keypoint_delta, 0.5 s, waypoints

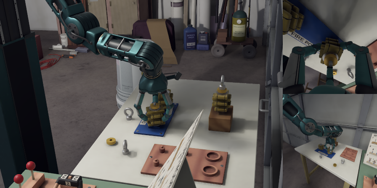R 12 596 1136, 0 100 0, -10 0 -99, 52, tips 0 -32 152, 33 19 152, -29 17 152. Base. Camera 647, -2 42 91, 100 5 0

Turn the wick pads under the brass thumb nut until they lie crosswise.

R501500499479500485519500517t500520493i473486489m526484487 B500500499
